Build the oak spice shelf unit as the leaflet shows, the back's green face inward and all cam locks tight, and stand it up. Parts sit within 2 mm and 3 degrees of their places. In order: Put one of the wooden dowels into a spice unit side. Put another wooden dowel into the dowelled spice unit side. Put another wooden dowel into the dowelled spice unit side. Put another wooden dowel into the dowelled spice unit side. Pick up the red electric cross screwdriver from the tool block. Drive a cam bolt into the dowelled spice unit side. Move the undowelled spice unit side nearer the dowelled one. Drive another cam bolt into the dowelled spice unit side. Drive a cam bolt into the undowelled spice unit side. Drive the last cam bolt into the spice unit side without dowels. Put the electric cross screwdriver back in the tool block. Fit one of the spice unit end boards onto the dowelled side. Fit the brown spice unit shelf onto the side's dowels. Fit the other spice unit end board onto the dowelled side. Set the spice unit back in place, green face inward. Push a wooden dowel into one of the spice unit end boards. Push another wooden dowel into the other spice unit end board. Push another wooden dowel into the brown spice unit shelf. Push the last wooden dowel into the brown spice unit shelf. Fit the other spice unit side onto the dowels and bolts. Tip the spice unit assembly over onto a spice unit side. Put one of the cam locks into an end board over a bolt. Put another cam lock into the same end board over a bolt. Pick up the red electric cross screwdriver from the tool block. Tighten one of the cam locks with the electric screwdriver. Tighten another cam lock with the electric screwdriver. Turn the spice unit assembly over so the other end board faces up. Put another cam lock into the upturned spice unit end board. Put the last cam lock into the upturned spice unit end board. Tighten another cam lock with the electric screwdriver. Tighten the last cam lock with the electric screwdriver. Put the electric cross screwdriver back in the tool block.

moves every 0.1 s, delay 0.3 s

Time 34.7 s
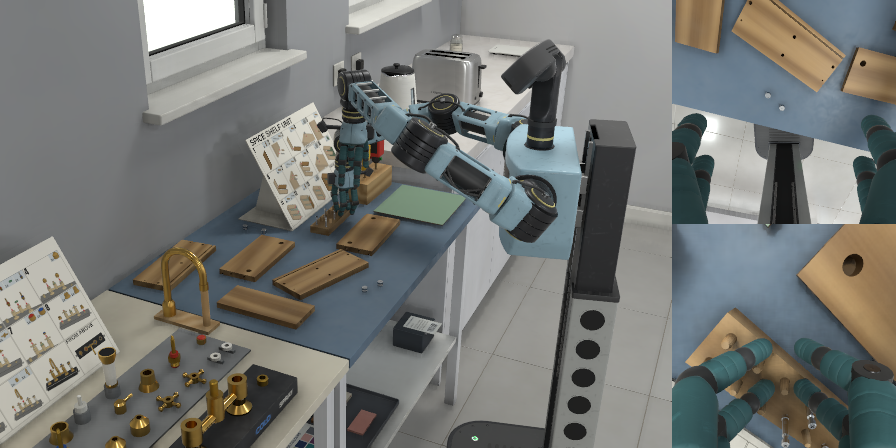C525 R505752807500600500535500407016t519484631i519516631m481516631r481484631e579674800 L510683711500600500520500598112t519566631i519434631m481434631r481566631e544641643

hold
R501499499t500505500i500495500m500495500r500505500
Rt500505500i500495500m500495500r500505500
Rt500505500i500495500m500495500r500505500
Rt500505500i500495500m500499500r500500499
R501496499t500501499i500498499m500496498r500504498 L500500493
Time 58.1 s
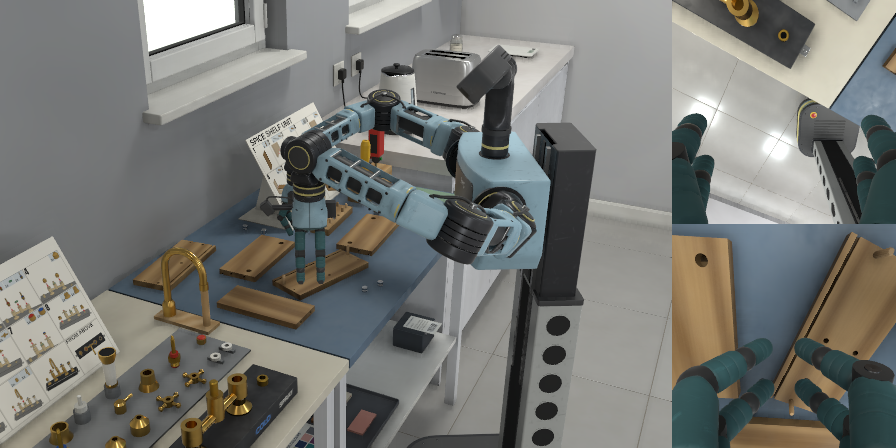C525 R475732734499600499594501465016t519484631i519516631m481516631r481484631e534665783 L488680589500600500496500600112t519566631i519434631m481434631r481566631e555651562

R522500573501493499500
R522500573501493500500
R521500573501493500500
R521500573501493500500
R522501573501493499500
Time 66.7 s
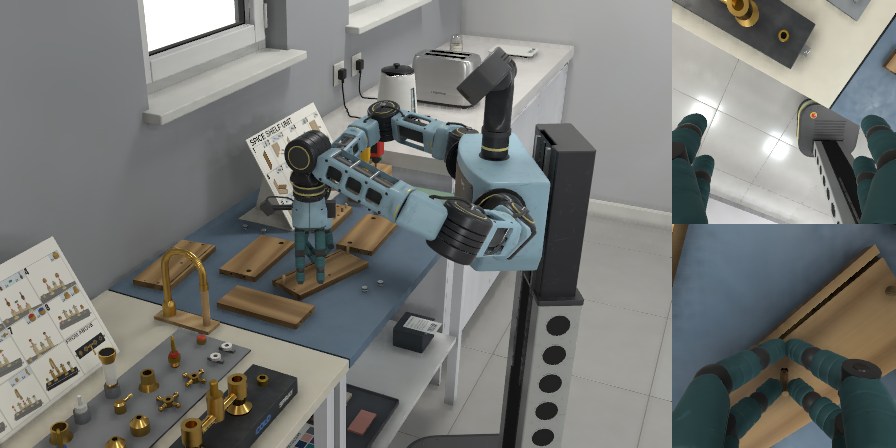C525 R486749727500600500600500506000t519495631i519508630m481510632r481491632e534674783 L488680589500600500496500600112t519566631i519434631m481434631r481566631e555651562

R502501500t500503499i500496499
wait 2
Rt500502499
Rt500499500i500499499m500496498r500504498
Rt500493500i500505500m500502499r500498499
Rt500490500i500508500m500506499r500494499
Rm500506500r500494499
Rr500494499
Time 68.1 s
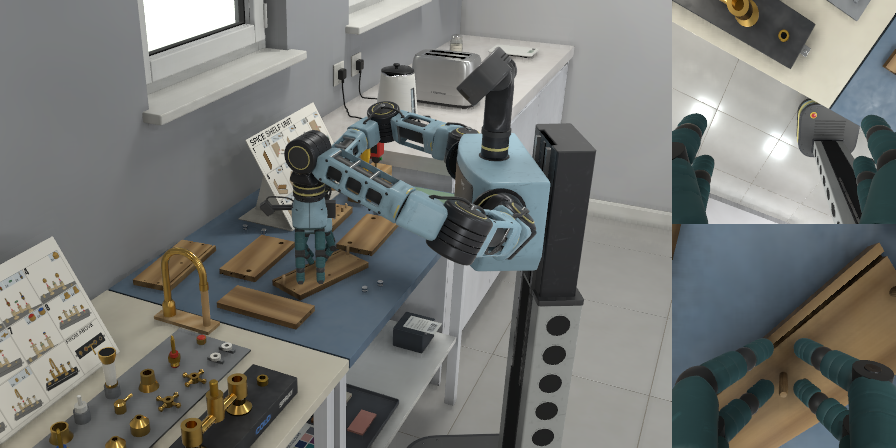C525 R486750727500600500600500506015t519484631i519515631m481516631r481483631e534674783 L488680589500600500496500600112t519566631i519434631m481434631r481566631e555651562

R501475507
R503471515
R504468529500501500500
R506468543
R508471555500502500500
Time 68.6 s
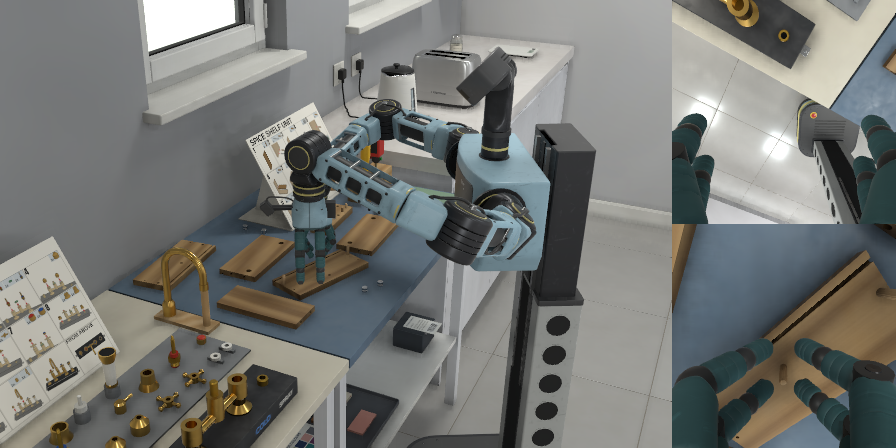C525 R486745728500600500600500506015t519484631i519516631m481516631r481484631e535673784 L488680589500600500496500600112t519566631i519434631m481434631r481566631e555651562

R509477561e538497524
R510486566500502499500
R509493569
R510497571501502499500
R510499571501502500500
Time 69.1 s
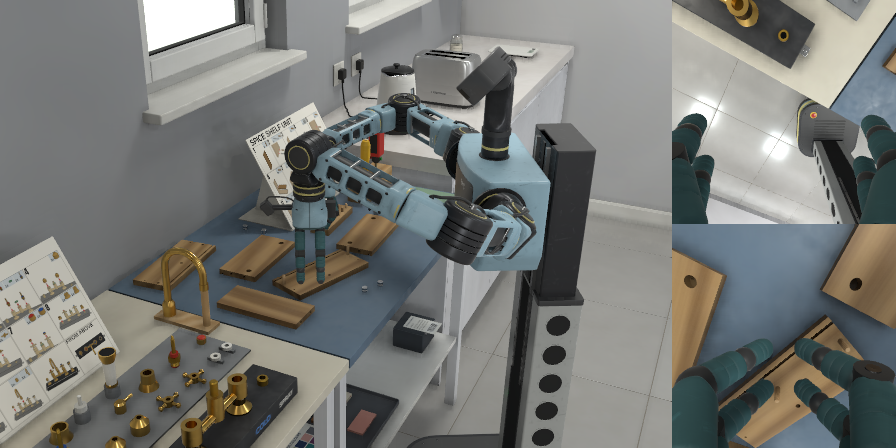C525 R488733748499600499600501504015t519484631i519516631m481516631r481484631e548671794 L488680590500600500496500600112t519566631i519434631m481434631r481566631e555651562

R510500571501502500500
R510500571501502500500
R510501571
R510503571501502500500
R510511568501502500500
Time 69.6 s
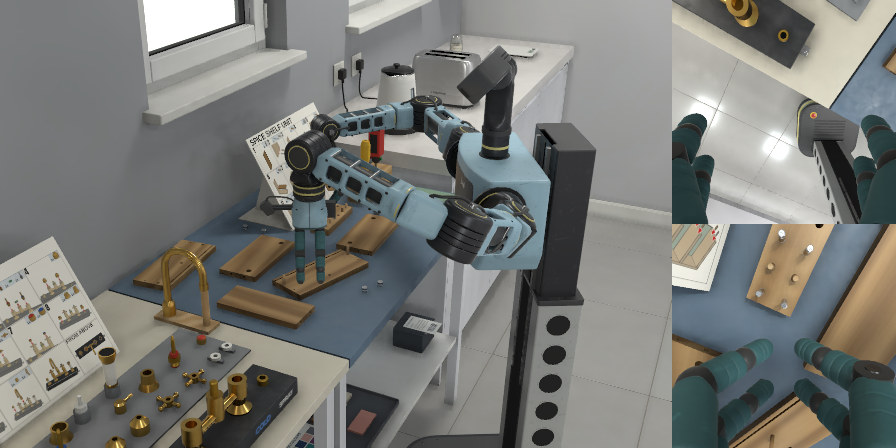C525 R492731777500600499600500502015t519484631i519516631m481516631r481484631e564674801 L488680590500600500496500600112t519566631i519434631m481434631r481566631e555651562

R510520565501502500500
R508527557502502500500
R508530550502502500500
R506526538
R505519527
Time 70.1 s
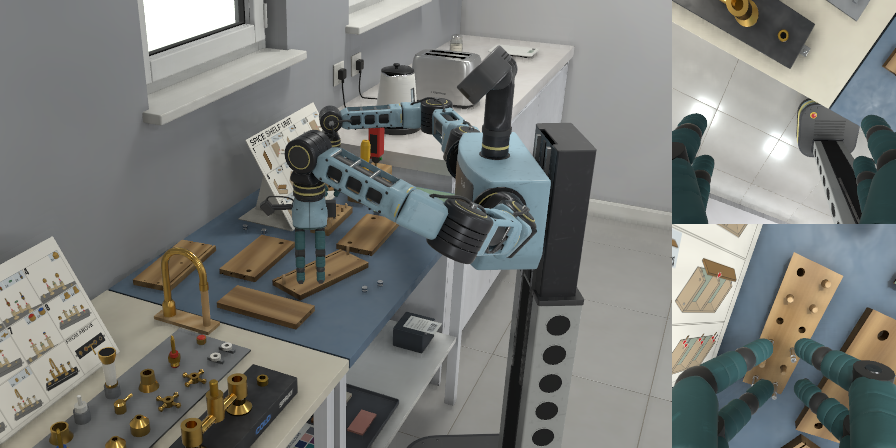C525 R495736806500600498600500499015t519484631i519516631m481516631r481484631e572677803 L488680590500600500496500600112t519566631i519434631m481434631r481566631e555651562

R503511515
hold
hold
hold
hold
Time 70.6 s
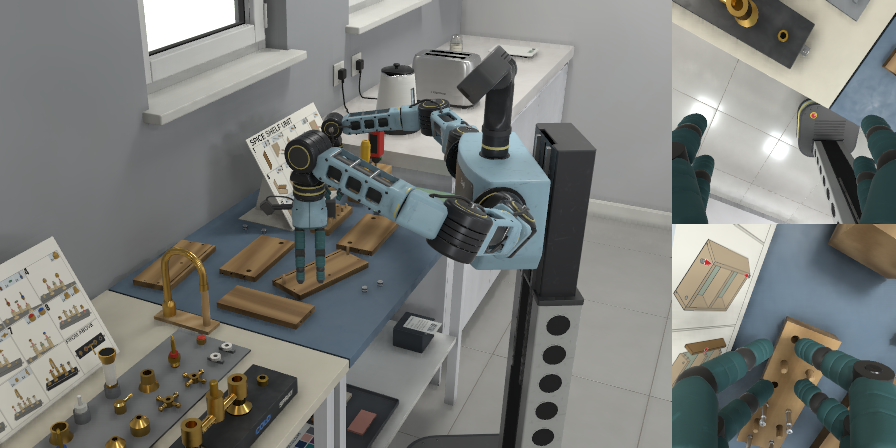C525 R497745819500600499600500498015t519484631i519516631m481516631r481484631e571677803 L488680590500600500496500600112t519566631i519434631m481434631r481566631e555651562

hold
hold
R501499498
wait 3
R501504500
R502509500
R502513500
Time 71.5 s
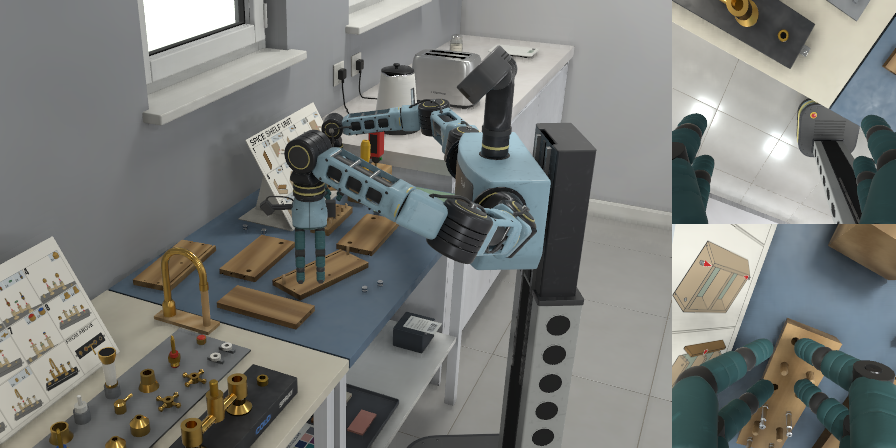C525 R497745819500600500600500498015t519484631i519516631m481516631r481484631e571678803 L488680590500600500496500600112t519566631i519434631m481434631r481566631e555651562

R501514499
R501513499
R501511499
hold
hold
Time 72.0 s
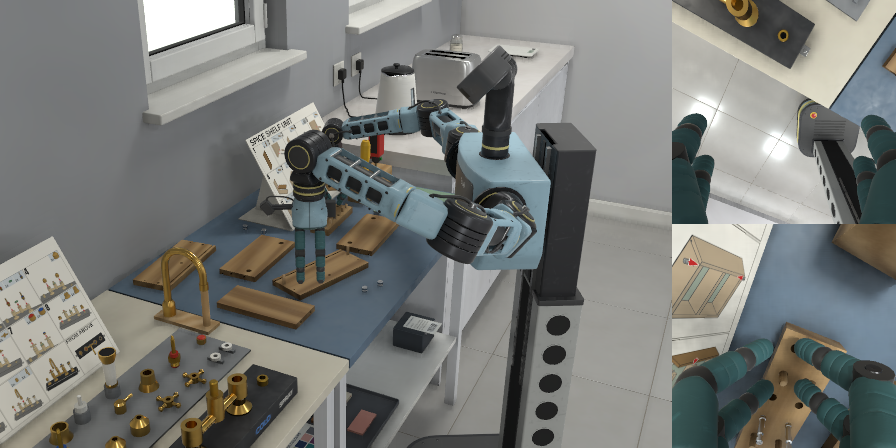C525 R497750819500600500600500498015t519484631i519516631m481516631r481484631e570678803 L488680590500600500496500600112t519566631i519434631m481434631r481566631e555651562

hold
hold
Rt500504500i500496500m500495500r500505500
hold
Rt500504500i500496500m500495500
Rt500504500i500496500m500495500r500505500
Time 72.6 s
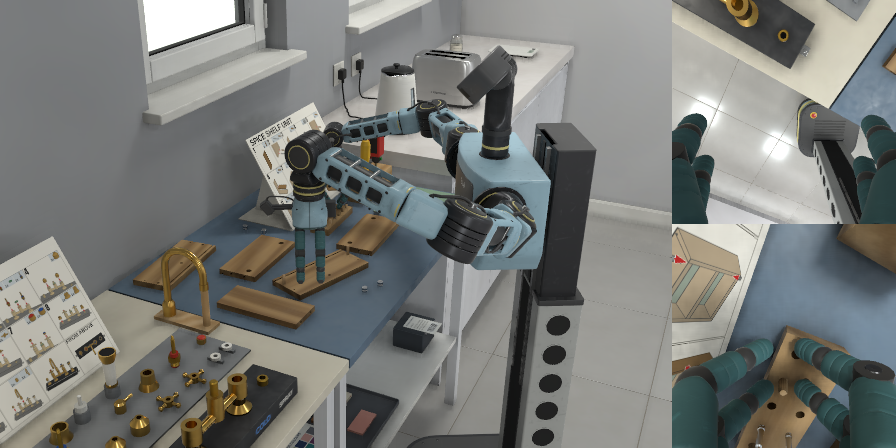C525 R497752819500600500600500498015t519484631i519516631m481516631r481484631e570678803 L488680590500600500496500600112t519566631i519434631m481434631r481566631e555651562

Rt500504500i500496500m500495500r500505500
Rt500504500i500496500m500495500r500502500
Rt500504500i500496500m500500499r500499499
R501500500t500504500i500496500m500500499r500499499
R501497500t500500499i500499500m500496499r500503499
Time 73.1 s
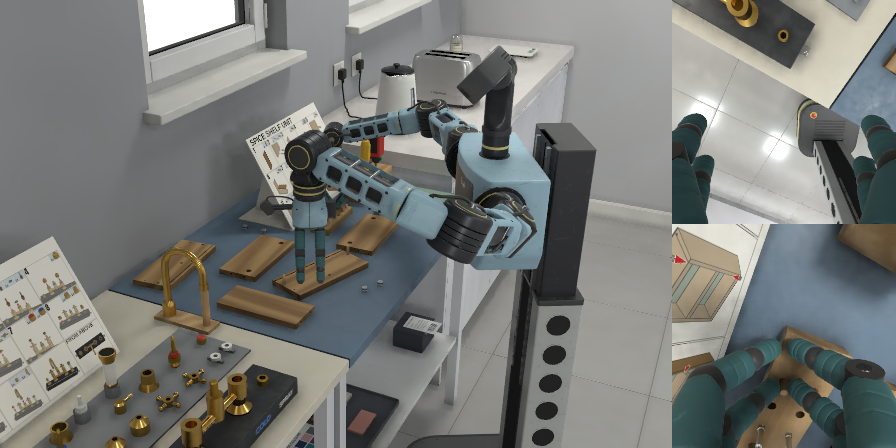C525 R497752819500600500600500498002t519491631i519510631m481510632r481489632e570678802 L488680590500600500496500600112t519566631i519434631m481434631r481566631e555651562

R501491500t500502498i500495497m500491497r500509497
R501483499t500501499i500496498m500492498r500508498
R501476499t500504499i500493497m500490496r500510497
R501470494500501500500t500502500i500497499m500494498r500506498
R501467486500502500500
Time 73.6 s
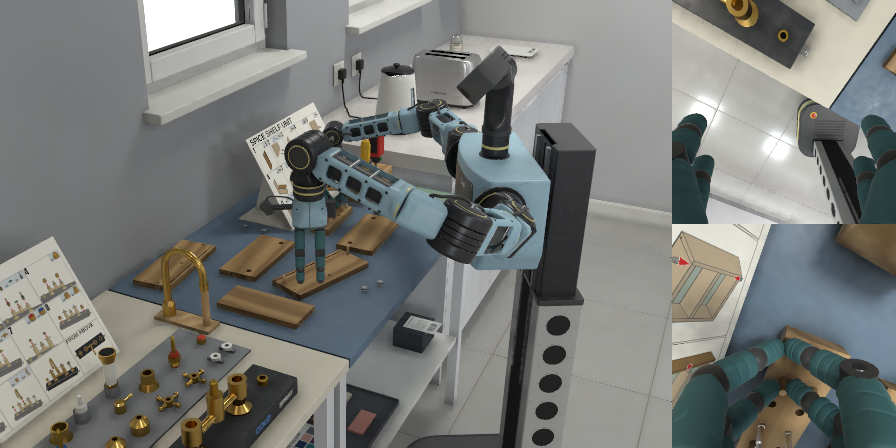C525 R497750820500600500600500498000t519493630i519507630m481509631r481489631e570678803 L488680590500600500496500600112t519566631i519434631m481434631r481566631e555651562

R500465473500504500500
R500465459500506500500
R501469447500507499500
R501475438499507499500
R501483433499508499500
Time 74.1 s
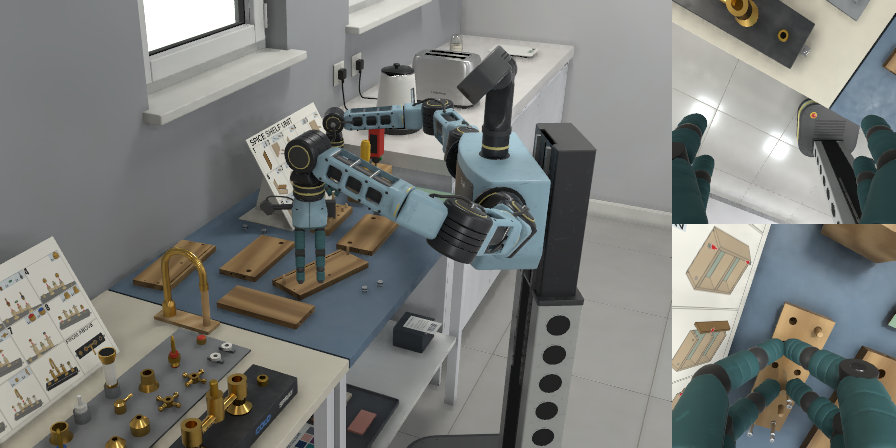C525 R497738814499600500600501495000t519493631i519507630m481509632r481489631e573677803 L488680590500600500496500600112t519566631i519434631m481434631r481566631e555651562

R500491430499508499500
R500497429499508500500
R500499428499508500500
R501499427499508500500e474491495 Le500500500
R501500427499508499500
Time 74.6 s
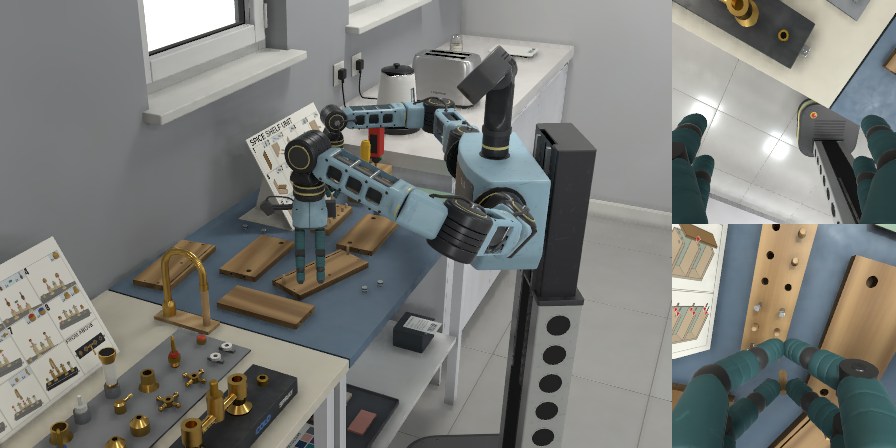C525 R497729788500600501599500483000t519493631i519507630m481509632r481489631e573676803 L488680590500600500496500600112t519566631i519434631m481434631r481566631e555651562

R501499427499508499500
R501500428499508500500
R501502428498508500500
R501506429498508500500e456488478
R501513431499508500500
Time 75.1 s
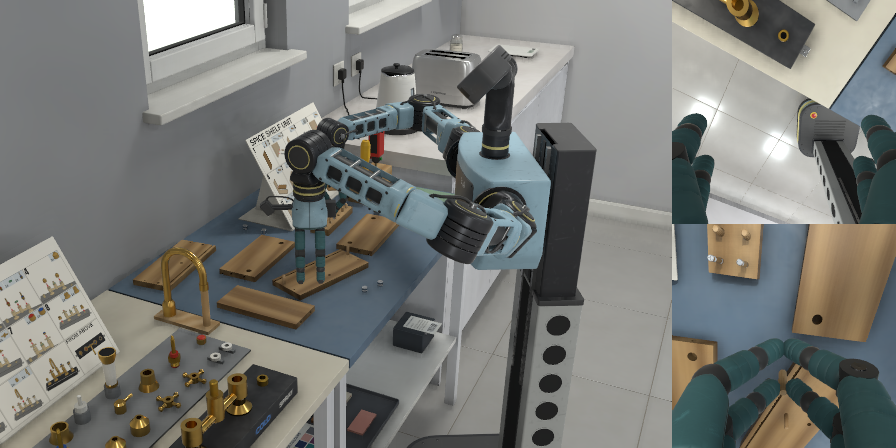C525 R497729757500600501596500472000t519493631i519507630m481509632r481489631e562673801 L488680590500600500496500600112t519566631i519434631m481434631r481566631e555651562

R501521435499508500500
R501526443499508500500
R501527453498507500500
R502524466
R502521480
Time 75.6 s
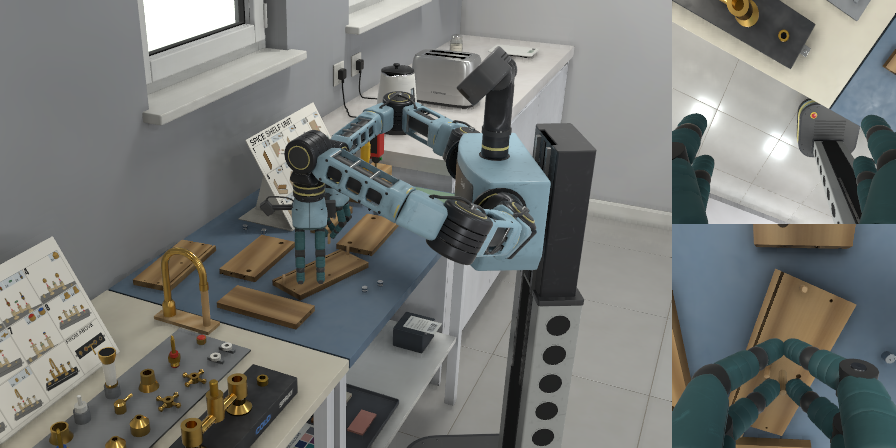C525 R497734729500600501592501461000t519493631i519507630m481509632r481489631e543669791 L488680589500600500496500600112t519566631i519434631m481434631r481566631e555651562

R502518490499501500500
R501517497
R501514499
hold
hold
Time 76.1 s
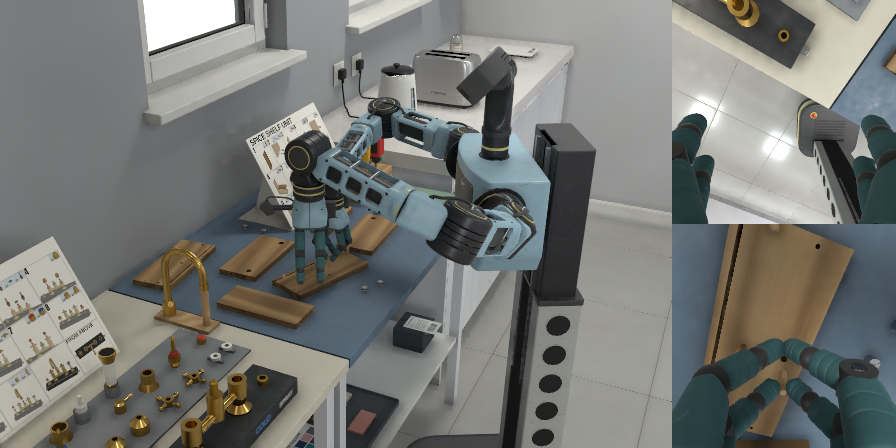C525 R497743717500600500590500456000t519493631i519507630m481509632r481489631e533671783 L488680589500600500496500600112t519566631i519434631m481434631r481566631e555651562

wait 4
R501500501
hold
hold
hold
R501503501
R501506501
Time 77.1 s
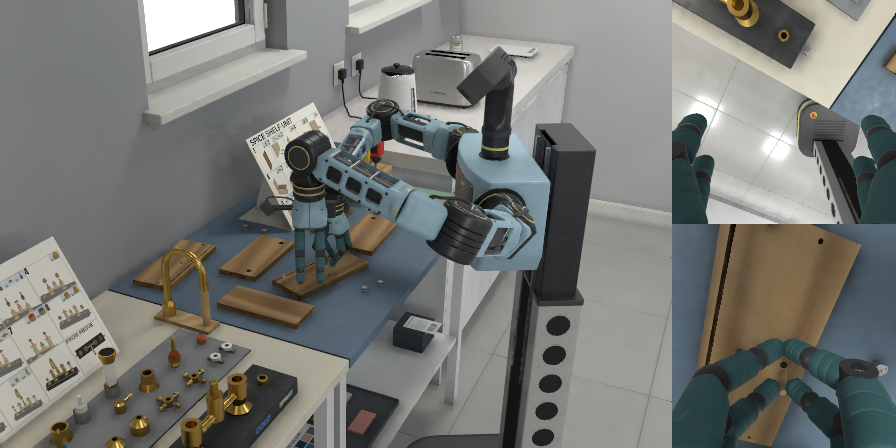C525 R497747717500600500590500456000t519493631i519507630m481509632r481489631e533673782 L488680589500600500496500600112t519566631i519434631m481434631r481566631e555651562

R501507501
R502507500
R502507500
R501506500
hold
hold
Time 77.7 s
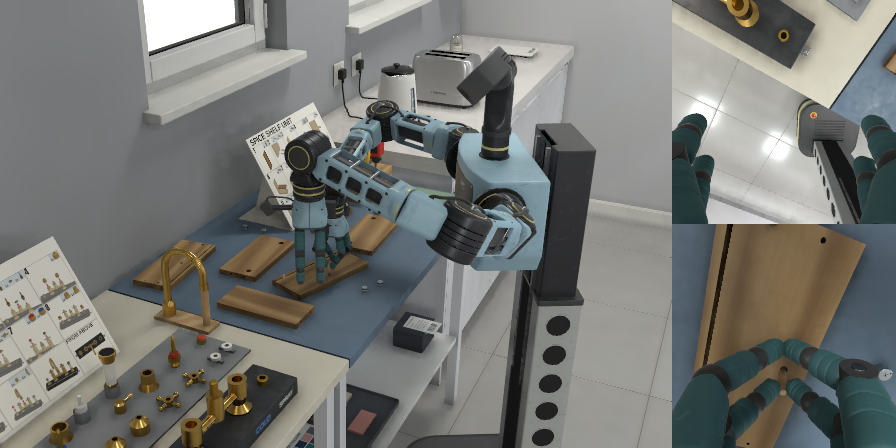C525 R497749717500600500590500456000t519493631i519507630m481509632r481489631e533674782 L488680589500600500496500600112t519566631i519434631m481434631r481566631e555651562

R501501500r500506498
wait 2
Rt500501499i500499499m500495498r500505498
Rt500496500i500503500m500500499r500501499
Rt500491500i500508500m500506499r500496499
Rt500490501i500510501m500508500r500494500
Rm500508500r500494500
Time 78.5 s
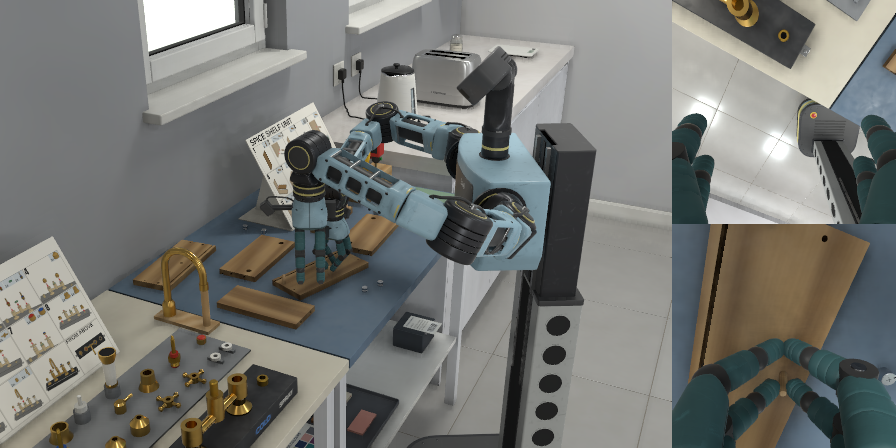C525 R497750717500600500590500456000t519493631i519507631m481509632r481489631e533674782 L488680589500600500496500600112t519566631i519434631m481434631r481566631e555651562

Rm500504500r500496500
Rt500499500i500502500
hold
R501495501
R501488501
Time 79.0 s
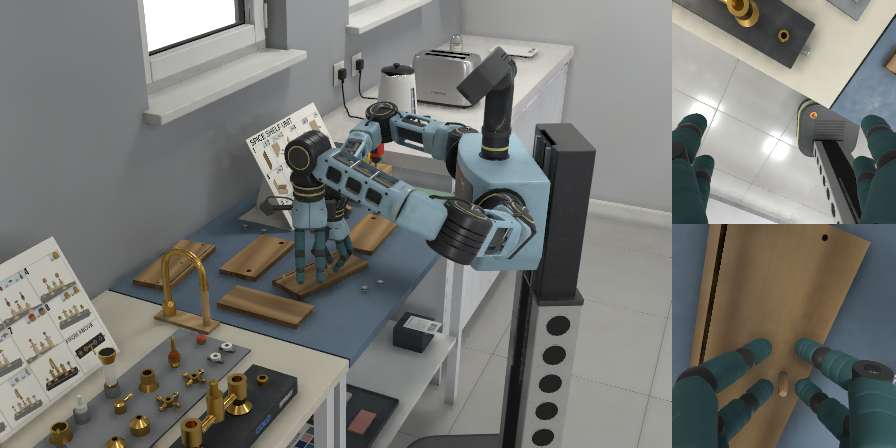C525 R497750717500600500590500456017t519483631i519517631m481517631r481483631e533674782 L488680589500600500496500600112t519566631i519434631m481434631r481566631e555651562

R501474501r500501500
R501460500
R501447500e504479501
R501437500e505475501
R501431500
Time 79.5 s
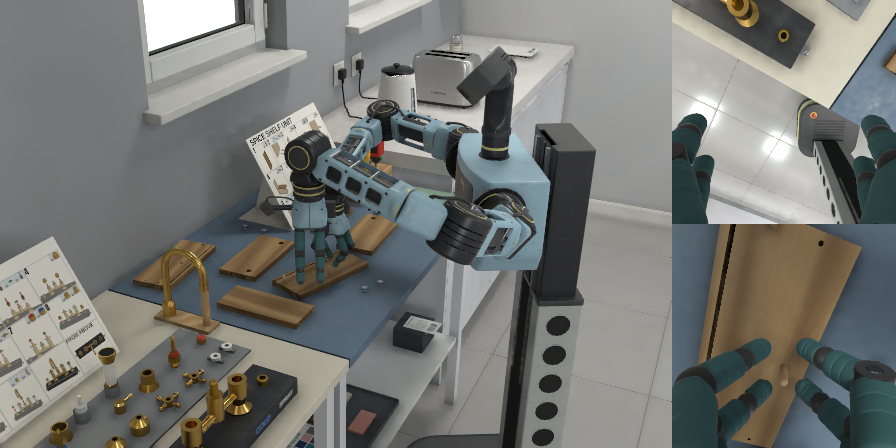C525 R497745718500600500590500456018t519483631i519517631m481517631r481483631e533673783 L488680589500600500496500600112t519566631i519434631m481434631r481566631e555651562

R501429500
R501429500
R501429500
R501431500
R501436500e501475491
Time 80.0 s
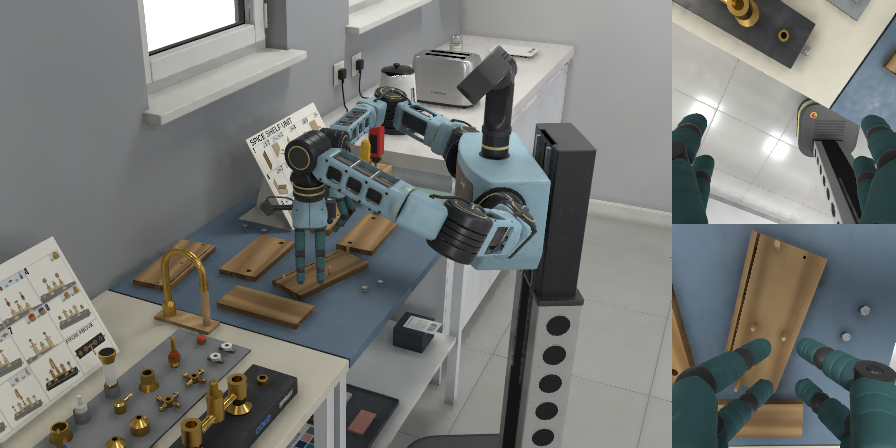C525 R497718718500600500590500456018t519483631i519517631m481517631r481483631e536664784 L488680589500600500496500600112t519566631i519434631m481434631r481566631e555651562

R501446500
R501459500
R501474500
R501487501
hold
